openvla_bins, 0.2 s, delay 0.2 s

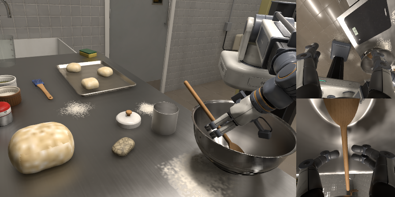R 188 84 631, -51 49 71, -68 28 -68, 26, tips 0 -23 129, 12 21 130, -12 21 130. L 513 1 307, -8 89 45, -100 -8 -2, 126, tips 0 75 145, 12 -74 147, -12 -74 147. Camera 417, 8 -89 -45

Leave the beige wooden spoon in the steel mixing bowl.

132 119 121 128 128 128 54 128 128 128 128 128 128 128 128 128 128 128 128 128 128 128 255 128 128 128 128 128 128 128 128 128
